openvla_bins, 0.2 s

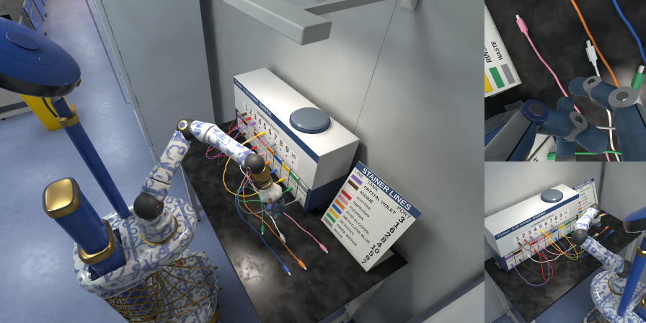R 156 204 1076, 44 78 44, -73 3 68, 21, tips 0 28 101, 12 6 146, -12 7 146. Base. Camera 1892, -3 -71 -70

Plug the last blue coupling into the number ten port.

132 163 113 128 150 146 37 128 128 128 128 128 128 128 128 128 128 128 128
